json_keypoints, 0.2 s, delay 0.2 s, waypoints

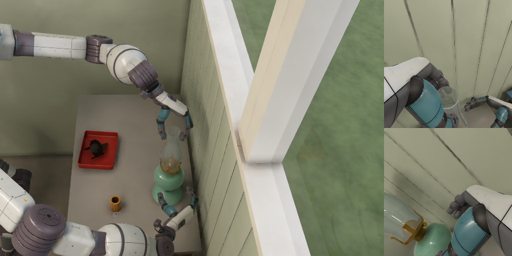R 833 -218 916, -21 95 -21, 98 22 -2, 96, tips 22 0 153, 30 116 155, 6 116 154. L 814 -106 1148, 1 -43 -90, -100 -3 1, 47, tips 21 -22 153, 30 -90 155, 6 -89 154. Base. Camera 716 -1026 2292, 11 64 -76, 99 -5 10
{"right": {"points": [859.1, -332.6, 940.6, 776.8, -230.6, 916.5, 889.9, -205.7, 914.6], "thumb": [21.5, -0.2, 153.1], "index": [29.9, 116.2, 154.7], "middle": [5.6, 115.9, 154.3]}, "left": {"points": [813.2, -54.1, 1256.5, 780.7, -106.5, 1148.3, 847.2, -104.7, 1147.9], "thumb": [21.2, -22.4, 152.8], "index": [29.8, -89.5, 154.6], "middle": [5.5, -89.1, 154.5]}, "base": [0.0, 0.0, 0.000]}

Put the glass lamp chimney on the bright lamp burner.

{"right": {"points": [863.9, -353.5, 965.2, 782.6, -251.0, 940.4, 895.5, -226.8, 938.8], "thumb": [21.7, 0.1, 152.7], "index": [29.9, 116.4, 154.6], "middle": [5.6, 116.1, 154.4]}, "left": {"points": [813.7, -53.9, 1255.7, 779.7, -106.4, 1147.6, 848.7, -104.3, 1146.9], "thumb": [20.7, -21.8, 152.8], "index": [29.9, -90.6, 154.6]}, "base": [-0.8, 0.0, 0.000]}
